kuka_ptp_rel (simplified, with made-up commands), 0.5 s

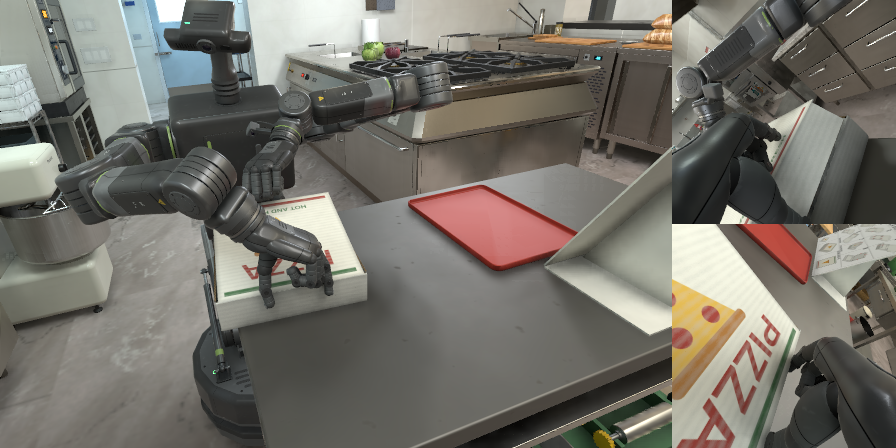R joints 105 12 -75 51 106 -74 -47, 654 4 899, 7 0 -100, 11 99 1, 51, tips 12 2 124, 14 93 126, 6 44 74, -10 40 66, -21 39 59. L joints 125 39 -93 138 55 -60 65, 424 1 939, 33 -14 -93, -63 71 -33, 78, tips 19 19 121, 16 -104 124, 6 -44 74, -10 -40 66, -21 -39 60. Torso joints 145. Base. Camera 1168 -99 1279, -85 28 -46, 34 94 -6

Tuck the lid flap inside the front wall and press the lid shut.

R: PTP_REL {A1 -0.34, A2 -0.09, A3 -0.06, A4 -0.26, A5 0.00, A6 0.12, A7 -0.27}
R: GRIP(35.3)
R: SET_thumb({thumb_x -1.7, thumb_y 11.0, thumb_z 0.0})
R: SET_index({index_x 0.5, index_y -10.7, index_z 0.1})
R: SET_middle({middle_x 0.0, middle_y 0.1, middle_z -4.2})
R: SET_ring({ring_x 0.1, ring_y 0.2, ring_z -4.1})
R: SET_little({little_x 1.0, little_y 0.5, little_z -4.2})
L: PTP_REL {A1 1.85, A2 -9.49, A3 -4.97, A4 0.45, A5 -13.07, A6 -14.99, A7 4.76}
L: GRIP(59.3)
L: SET_thumb({thumb_x -2.5, thumb_y -5.4, thumb_z 0.9})
SET_torso({t1 1.7})
